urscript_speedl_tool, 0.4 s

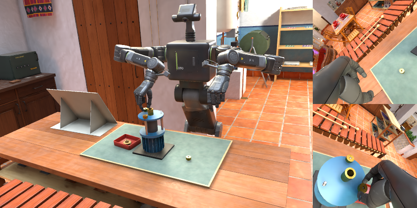R -89 448 1220, 1 100 0, -76 1 -65, 10, tips 14 29 124, 15 63 125, 7 44 68, -9 40 60, -21 40 54. L 225 405 1058, 0 100 0, 60 0 80, 21, tips 15 -22 124, 15 -72 125, 7 -43 74, -10 -40 66, -21 -39 59. Base. Camera 1519, -2 33 94, 100 7 0

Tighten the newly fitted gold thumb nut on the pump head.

speedl(in_tool([-0.001, 0.000, -0.001, -0.01, 0.00, 2.07]), a=5) # right
rq_move(255) # right
set_thumb([0.000, 0.000, 0.000]) # right
set_index([0.000, 0.000, 0.000]) # right
set_middle([0.000, 0.000, -0.008]) # right
set_ring([0.000, 0.002, -0.008]) # right
set_little([-0.001, 0.002, -0.006]) # right
speedl(in_tool([0.000, 0.000, 0.000, 0.00, 0.00, 0.00]), a=5) # left
rq_move(199) # left
set_thumb([0.000, 0.000, 0.000]) # left
set_index([0.000, 0.000, 0.000]) # left
set_middle([0.000, 0.000, 0.000]) # left
set_ring([0.000, 0.000, 0.000]) # left
set_little([0.000, 0.000, 0.000]) # left
set_base([0.000, 0.000, 0.000])
